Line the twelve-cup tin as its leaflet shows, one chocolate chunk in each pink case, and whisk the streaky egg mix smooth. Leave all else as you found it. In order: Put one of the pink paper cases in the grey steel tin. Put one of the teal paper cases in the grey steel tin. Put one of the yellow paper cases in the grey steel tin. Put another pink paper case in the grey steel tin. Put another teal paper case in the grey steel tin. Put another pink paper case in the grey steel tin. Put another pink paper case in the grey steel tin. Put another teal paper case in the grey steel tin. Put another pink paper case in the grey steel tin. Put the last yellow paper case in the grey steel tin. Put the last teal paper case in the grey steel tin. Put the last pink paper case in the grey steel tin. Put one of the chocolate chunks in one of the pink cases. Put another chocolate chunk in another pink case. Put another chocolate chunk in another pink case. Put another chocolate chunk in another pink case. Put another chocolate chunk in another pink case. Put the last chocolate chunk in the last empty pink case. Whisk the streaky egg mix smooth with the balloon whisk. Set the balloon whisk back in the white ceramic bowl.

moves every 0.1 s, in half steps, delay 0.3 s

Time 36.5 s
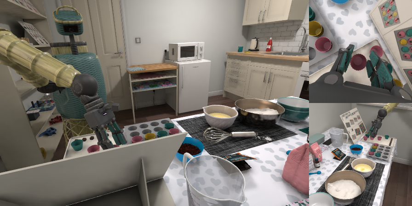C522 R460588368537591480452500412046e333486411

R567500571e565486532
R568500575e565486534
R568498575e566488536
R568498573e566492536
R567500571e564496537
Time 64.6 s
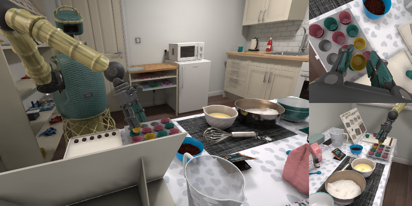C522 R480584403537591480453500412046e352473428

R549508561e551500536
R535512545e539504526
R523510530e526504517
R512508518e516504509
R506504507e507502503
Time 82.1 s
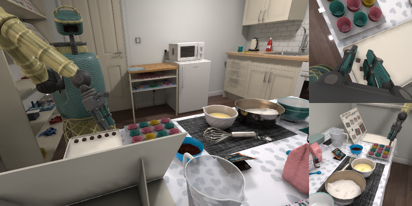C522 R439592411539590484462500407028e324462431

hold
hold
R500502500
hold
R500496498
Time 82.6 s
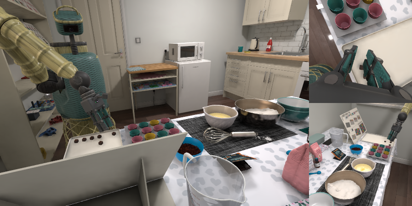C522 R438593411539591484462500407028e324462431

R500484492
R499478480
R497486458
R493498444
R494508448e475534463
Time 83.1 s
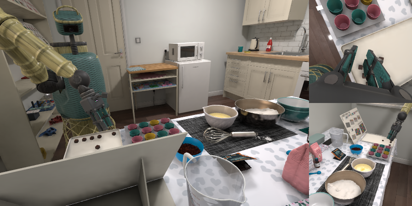C522 R438591409539591484462500408028e323462431

R497514462e487530470
R499514476e498516484
R499510488500500500500e503506493
Re504500499
hold
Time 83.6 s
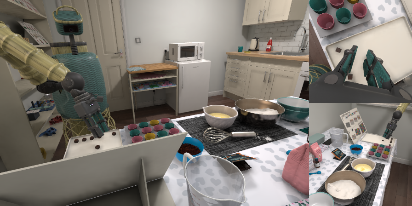C522 R437592397539591484462500407028e317470422

hold
R499486494
R496476484
R494488473
R492508463
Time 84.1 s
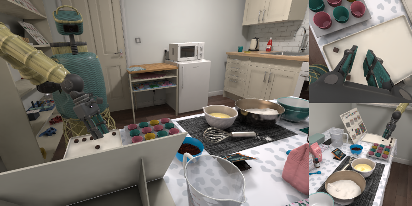C522 R436593396539591484462500407028e317471421

R492518467
R496514480
R499506494
hold
hold
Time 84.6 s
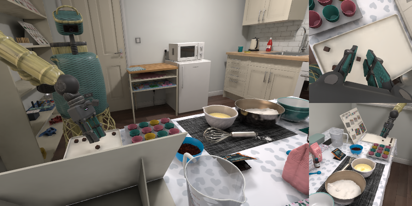C522 R434592388539591484462500408028e313474418

R504514501
R508528500
R506534499
R502528498e512512491
R500516500e503510493
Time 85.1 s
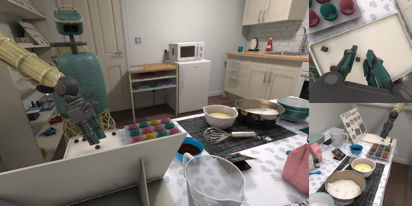C522 R435595387539591484462500407028e314475417

Re500502498
hold
R500498500500500500483
hold
R500500500
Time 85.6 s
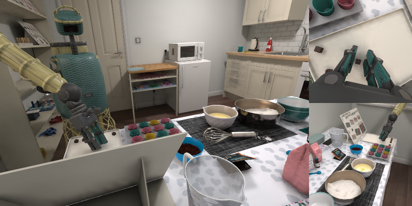C522 R436600387539591484462500407028e317477416

hold
R500498502
R502484502
R506466501
R521450501
R540446503
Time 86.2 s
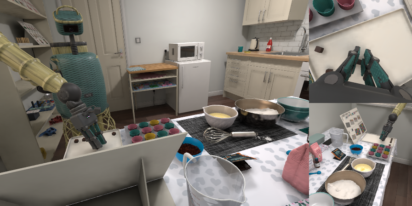C522 R436600387539591484462500407014e317477416

R567458505
R588476509e566506499
R598490508
R600496508
R594498509
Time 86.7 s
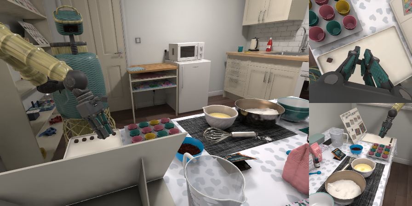C522 R447588388539591484462500407014e320475418

R586500509e570520503
R567502505498498498500
R548506503
R531504503500500498500
R519506502
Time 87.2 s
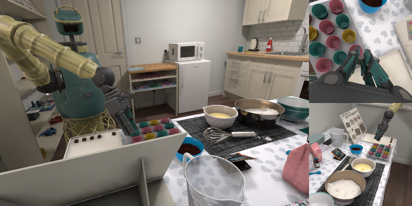C522 R472587390538591484462500407014e342479418

R508504500
hold
hold
hold
hold
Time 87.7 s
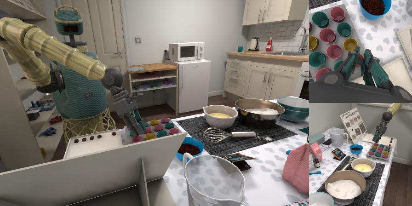C522 R479589391539591484462500407014e350482419

hold
hold
R498500500
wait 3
R502512500
R502524498
R502528498
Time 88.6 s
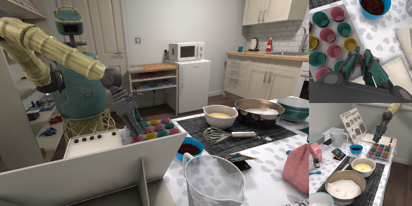C522 R478588391539591484462500407014e349482419

R500522500500500500510
R500512502500500500505
R500504502
hold
R498500502
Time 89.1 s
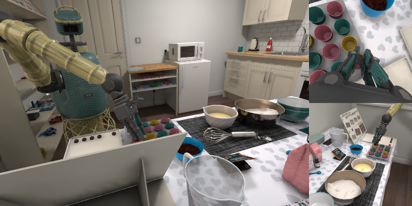C522 R478594390539591484462500407016e352484418

R495486503
R483472508500498500500
R455468516500496500500e449476501
R428476527500494500509e426470500
R409488533500494500500e417466504
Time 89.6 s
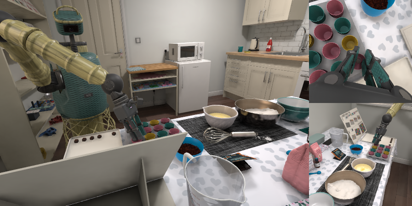C522 R478593391539591484462500407020e351483418

R404496536500494500500e413468507
R400498537500492502500
R400500537502492502500
R403504534502494502500
R413510532500494502500e426488507
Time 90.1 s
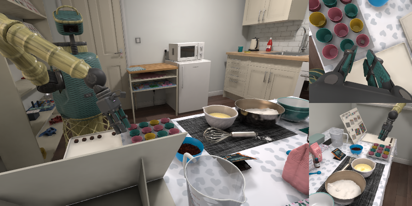C522 R458588398540590485467499406029e332474420

R432516526500496502500
R451522517502498502500
R472520512
R485516507
R495508503
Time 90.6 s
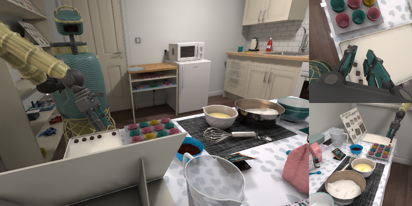C522 R434590407541590488473500404029e312469423

hold
hold
R500512502
R500526502
R502532502
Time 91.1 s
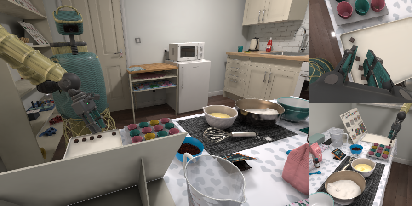C522 R430593408541591489473500404029e310469423

R500528500
R498514500
hold
hold
R502500500500500500483
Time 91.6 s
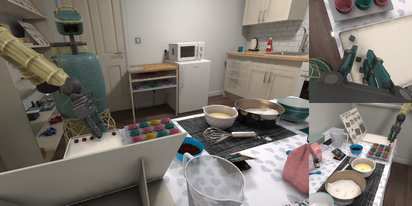C522 R430599408540591489473500404029e315469423

hold
hold
hold
R500496502
R502484502e487500499
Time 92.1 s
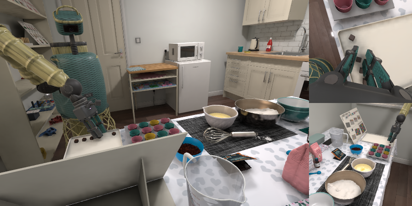C522 R430600408541591489473500404015e315469423

R507468503e480500501
R520454506e486496503
R537448510e503494505
R561460517e536494506
R581478521e565496508
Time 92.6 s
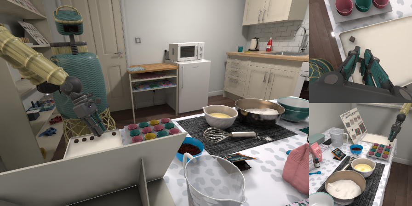C522 R431596409541591489473500404015e313469423

R593490522e584500508
R594494524e586502509
R588498525e582506510
R579500521498500498500e572508510
R563504516
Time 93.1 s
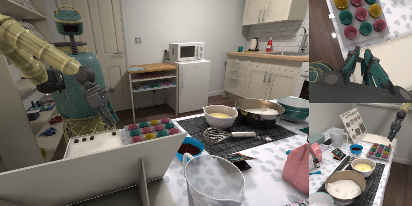C522 R448587413540591489473500404015e325468425

R546504512
R528506508
R515506505
hold
R502500500
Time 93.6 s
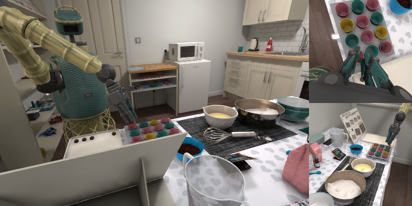C522 R468587418540591488473500404015e343470428

hold
hold
R502510500
R502522500
R502526500
R500522500500500500505
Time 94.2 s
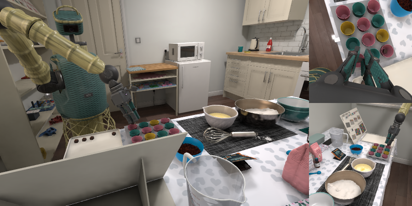C522 R470588419541591488473500404015e346470428

R500512500
hold
hold
R498498500
R493486497
